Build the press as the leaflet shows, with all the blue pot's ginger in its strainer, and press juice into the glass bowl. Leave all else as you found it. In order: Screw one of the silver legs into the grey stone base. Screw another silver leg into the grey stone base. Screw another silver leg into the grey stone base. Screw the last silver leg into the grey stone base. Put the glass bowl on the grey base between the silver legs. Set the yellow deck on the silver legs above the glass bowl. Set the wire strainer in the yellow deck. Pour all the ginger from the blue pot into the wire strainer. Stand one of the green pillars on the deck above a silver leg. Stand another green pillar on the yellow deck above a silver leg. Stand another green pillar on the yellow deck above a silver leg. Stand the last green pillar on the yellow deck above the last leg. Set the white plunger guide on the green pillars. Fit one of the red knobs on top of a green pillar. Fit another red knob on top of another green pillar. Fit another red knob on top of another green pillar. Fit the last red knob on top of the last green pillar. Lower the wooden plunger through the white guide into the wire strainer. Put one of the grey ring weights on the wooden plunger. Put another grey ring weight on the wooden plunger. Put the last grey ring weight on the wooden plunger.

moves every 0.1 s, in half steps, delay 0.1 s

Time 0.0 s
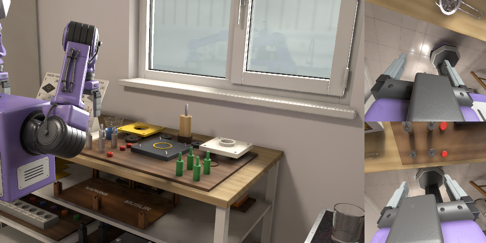C514 R413585599500600500590500457094e431511519 L314584629500600500590500456094e344508553

hold
R500496500 L500496500
R500490500e500490500 L500488500e500490500
R500478500e500476500 L500476500e500476500
R500464500e500462500 L500464500e500462500
R500452498e500452500 L500452498e500452500
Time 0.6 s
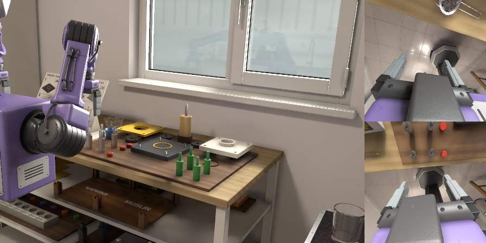C514 R413583599500600500590500456094e431508519 L314582629500600500590500456094e344505553

R500440498e500446498 L500440498e498446498
R500434500e500444498 L500436500e498444496
R500438500e500444498 L500438500e498444498
R500440500e500446500 L500440500e498444500
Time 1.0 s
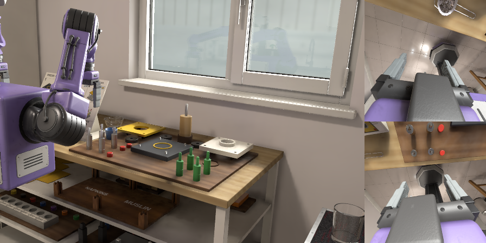C514 R413573599500600500590500456094e431499519 L314572629500600500590500456094e344496553

R500446500e500446500 L500446500e500446500
R500446500e500446500 L500446500e500446500
R500446500e500446500 L500446500e500446500
R500446500e500446500 L500446500e500446500
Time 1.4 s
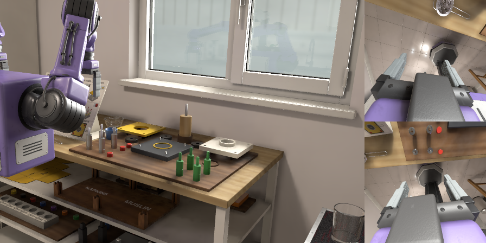C514 R413564599500600500590500457094e431490519 L314563629500600500590500456094e344487553

R500446500e500446500 L500446500e500446500
R500444500e500446500 L500446500e500446500
R500448500e500446500 L500448500e502446500
R500448500e500446500 L500448500e502446500
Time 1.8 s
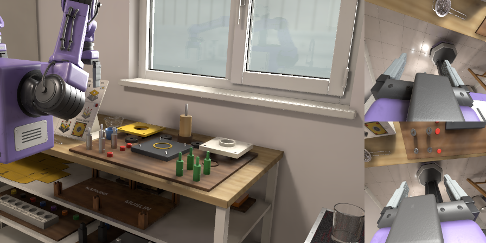C514 R413555599500600500590500457094e431481519 L314554629500600500590500456094e344478553

R500446500e500446500 L500446500e500446500
R500446500e500446500 L500446500e500446500
R500446500e500446500 L500446498e500446500
R500446500e500446500 L500446498e500446500
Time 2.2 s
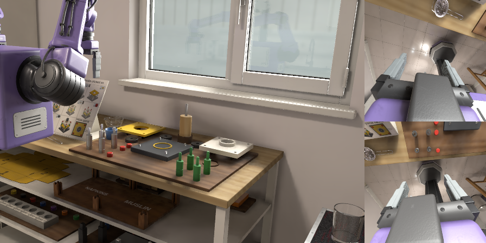C514 R413546599500600500590500457094e431472519 L314545629500600500590500456094e344469553

R500446498e500446500 L500446500e500446500
R500448498e500446500 L500448500e500446500
R500454500e500446500 L500454500e502448502
R500462500e500452502 L500464500e502452504
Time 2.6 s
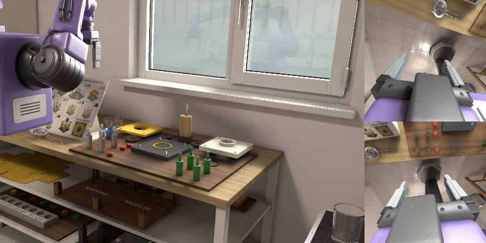C514 R413538599500600500590500456094e431465519 L314537629500600500590500456094e344462553

R500476500e500466502 L500476500e502466502
hold
hold
hold
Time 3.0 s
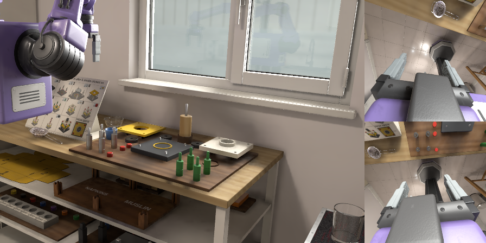C514 R413533599500600500590500457094e431459519 L314533629500600500590500456094e344455554

hold
E494500
E472500
E440500
E406500
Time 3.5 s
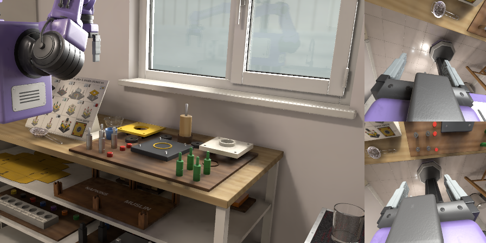C514 R413533599500600500590500457094e431459519 L314532629500600500590500456094e344455554

E381500
E369500
E372499
E392499
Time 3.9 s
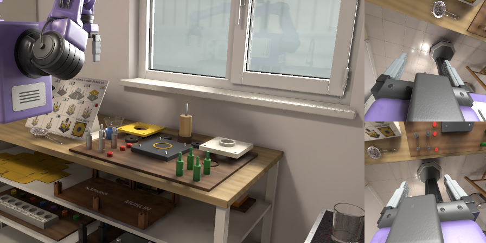C514 R413533599500600500590500457094e431459519 L314532629500600500590500456094e344455554

E424500
hold
hold
hold
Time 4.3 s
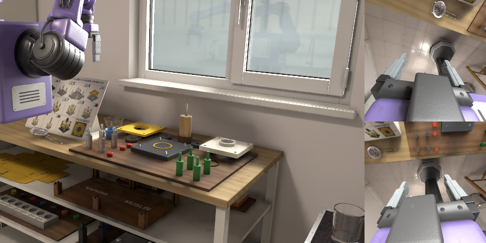C514 R413533599500600500590500457094e431459519 L314532629500600500590500456094e344455554

hold
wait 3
R501498499
R511494497
R528484494
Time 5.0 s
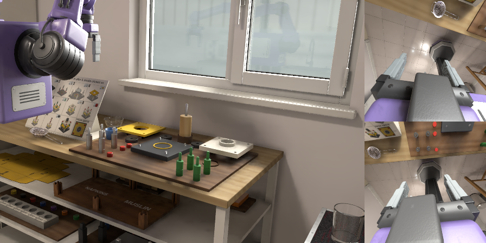C514 R413533599500600500590500457094e431459519 L314532629500600500590500456094e344455554

R551472489e540492480
R576460480e559490472 L501498499
R600450470e578492459
R622446460e591494449
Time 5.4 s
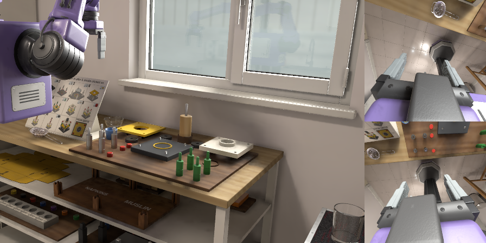C514 R422528597500600500590500457094e440457515 L313532629500600500590500456094e344455554

R639446449500502500500e602500438
R653450438e612508428
R661458427499502499500e616518418
R667468415e617532411
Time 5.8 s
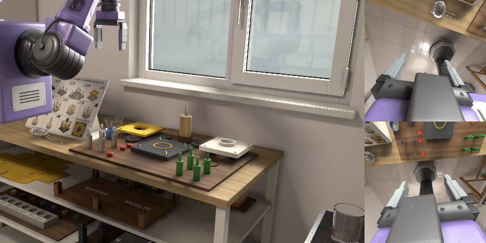C514 R445520589500600501590501456094e458458503 L314532629500600500590500456094e344455553

R668480408e616544407
R663494403e609558405
R654508400e600568405
R641522401e591578410
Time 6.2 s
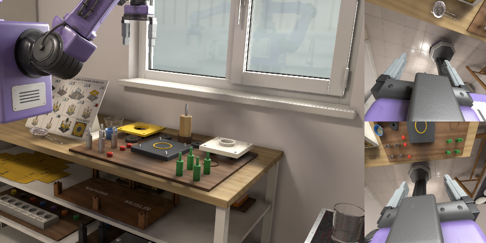C514 R472516574500600501590501456094e476466487 L314532629500600500590500456094e344455554

R626530408e578582417
R609538414499498499500e564582425
R592540425e551578435
R574538435e540572446
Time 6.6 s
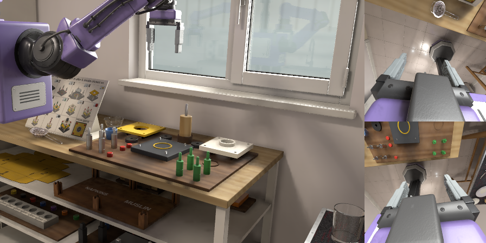C514 R493521559500600501590501456094e488480474 L314532629500600500590500456094e344455553

R558534448e528560458
R541528462e520548469
R525518475
R513510487
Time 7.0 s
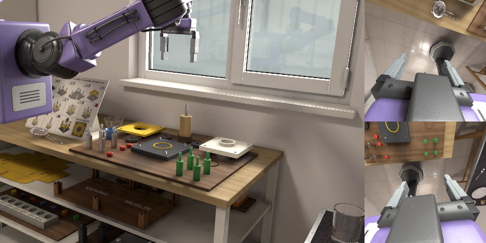C514 R503527550500600501590500457094e492489468 L314532629500600500590500456094e344455553

hold
hold
hold
L500502500
L500508497497498500500
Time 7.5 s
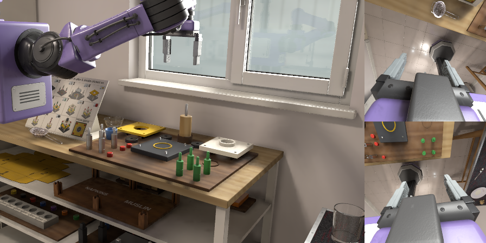C514 R504528549500600500590500456094e493490468 L314532629500600500590500456094e344455553

L500522492492492503500e493500510
L499538484486486506500e486500517
L497556477479480510500e477500525
L496574467475474514500e472502534
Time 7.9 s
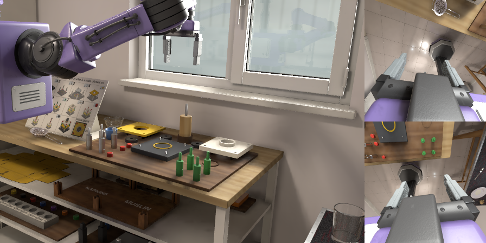C514 R504528549500600500590500456094e493490468 L314536627498600495592500461094e342455556

L497586460470470518500e465504544
L500596455469468523500e458506548
L504600451470466527500e450510555
L509602446475468531500e445514558
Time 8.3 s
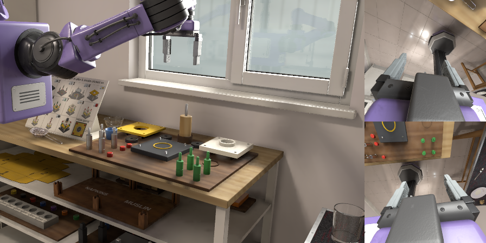C514 R504527549500600500590500456094e493490468 L313549622491598480597503475094e338456561

L516602448480470534500e439518561
L523598452487472535500e435524562
L534594458496474533500e431528561
L545588466507474527500e428532558
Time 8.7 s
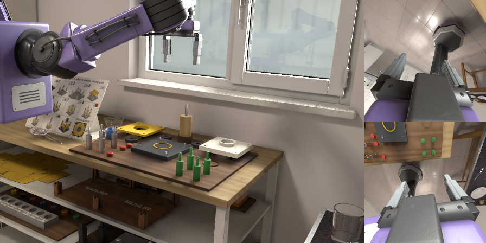C514 R504528549500600500590500456094e493490468 L316568612477590463597522493094e325460574

L557580475517476523500e426536554
L566570484525476514500e425540549
L578560493531474506500e426542545
L588548503537470497500e426544540
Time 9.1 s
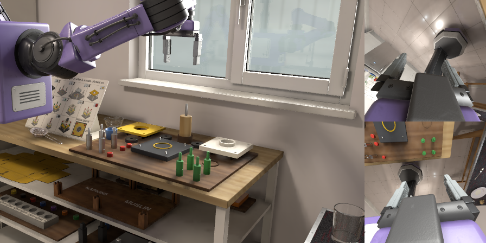C514 R504528549500600500590500456094e493490468 L326581608470590468594534508094e314466583

L593536509538468490500e429544534
L595522516538466484500e434544527
L592510518535466479500e438542523
L588500520533466476500e443538517
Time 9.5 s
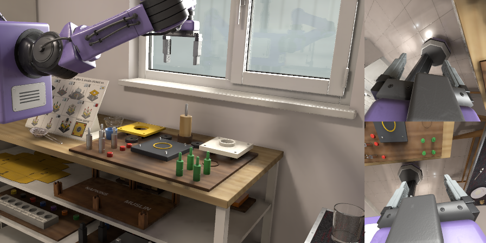C514 R504528549500600500590500456094e493490468 L341587609479596483592525531094e303474588

L578492521528468475500e450534513
L566488518523472477500e459530510
L552488516517478480500e467524507
L535490513513484484500e477518503
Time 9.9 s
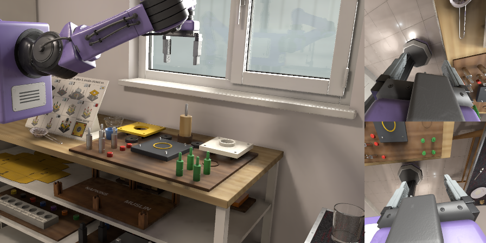C514 R504527549500600500590500456094e493490468 L354586613494600496587507549094e296479590

L521492507507490490500e484510501
L510496504
L504498501501498499500
hold
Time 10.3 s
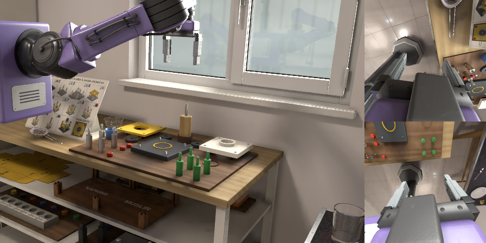C514 R504527549500600500590500456094e493490468 L357585614500600500584500555094e294480590

hold
hold
B500500499
B499500494
B497500485
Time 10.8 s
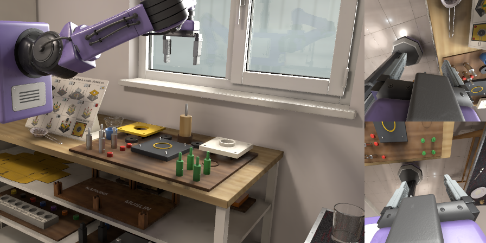C514 R504528548500600500590500456094e492490467 L358585614500600500584500554094e295480591

B494500476
R503500494 B493500467
R501498493 B491500459
B490500452
